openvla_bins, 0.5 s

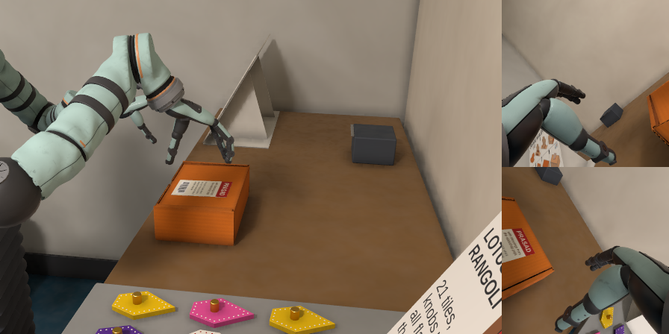R -91 -17 970, -2 93 38, 98 -7 21, 81, tips 12 -10 103, 18 89 104, 3 90 105. L -197 -101 1299, 74 55 38, -64 74 18, 81, tips 13 11 103, 18 -89 104, 3 -90 105. Base. Camera 556, 2 -92 -38

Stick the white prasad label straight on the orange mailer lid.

done
